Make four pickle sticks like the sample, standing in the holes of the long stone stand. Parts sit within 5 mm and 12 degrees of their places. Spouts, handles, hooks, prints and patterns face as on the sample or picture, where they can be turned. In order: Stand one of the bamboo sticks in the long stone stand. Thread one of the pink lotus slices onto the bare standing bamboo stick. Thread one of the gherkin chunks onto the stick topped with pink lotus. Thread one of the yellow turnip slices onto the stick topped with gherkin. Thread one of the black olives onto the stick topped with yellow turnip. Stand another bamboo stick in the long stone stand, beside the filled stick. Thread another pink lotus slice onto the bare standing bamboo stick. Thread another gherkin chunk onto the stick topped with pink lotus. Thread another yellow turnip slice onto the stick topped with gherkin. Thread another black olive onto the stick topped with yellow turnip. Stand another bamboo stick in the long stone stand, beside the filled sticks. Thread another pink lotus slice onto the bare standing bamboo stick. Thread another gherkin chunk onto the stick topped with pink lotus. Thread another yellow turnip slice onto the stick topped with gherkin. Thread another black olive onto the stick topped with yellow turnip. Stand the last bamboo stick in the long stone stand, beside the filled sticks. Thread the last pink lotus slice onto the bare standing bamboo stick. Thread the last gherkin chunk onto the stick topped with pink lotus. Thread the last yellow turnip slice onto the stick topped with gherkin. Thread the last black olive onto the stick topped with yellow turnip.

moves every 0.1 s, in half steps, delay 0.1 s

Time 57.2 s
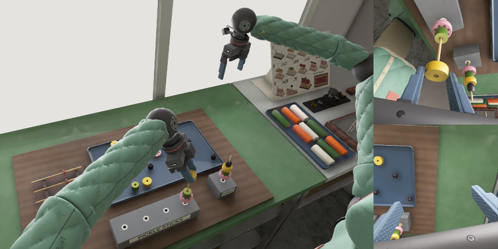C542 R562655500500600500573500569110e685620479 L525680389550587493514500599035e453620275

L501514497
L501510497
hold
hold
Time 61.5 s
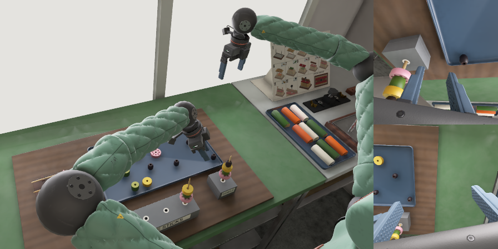C542 R562655500500600500573500569110e685620479 L546706437550587500498501600036e465623330

L550544563503492501500e532530587
L537542547502494499500e524536571
L522540529e515534550
L509532513
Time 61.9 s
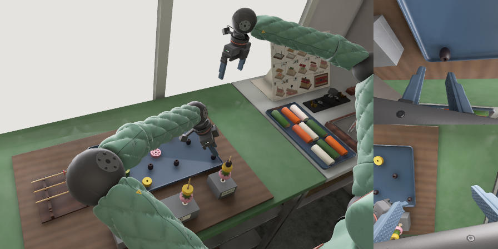C542 R562655500500600500573500569110e685620479 L555714448550587503494500600033e469625341

L502518503
L502510499
hold
hold
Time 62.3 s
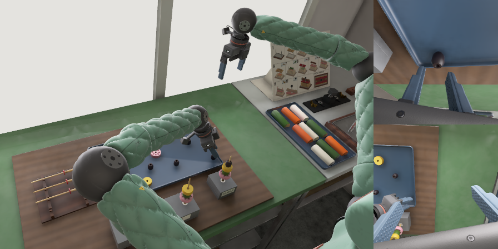C542 R562655500500600500573500569110e685620479 L556719451550586503493500600033e470628344

hold
hold
L501512497500500500497
L499526496
